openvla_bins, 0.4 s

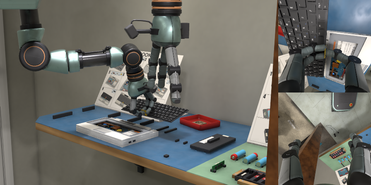R 54 -9 843, 0 98 21, -21 -20 96, 126, tips 0 -75 146, 12 74 147, -12 74 147. L 20 80 1498, 21 88 43, -68 44 -59, 0, tips 0 8 129, 12 -5 130, -12 -5 130. Base. Camera 467, 0 -98 -20

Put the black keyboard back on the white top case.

128 128 128 128 128 128 255 128 128 128 128 128 128 128 128 128 58 133 128 106 125 146 0 128 128 128 128 128 128 128 128 128 128 128 128
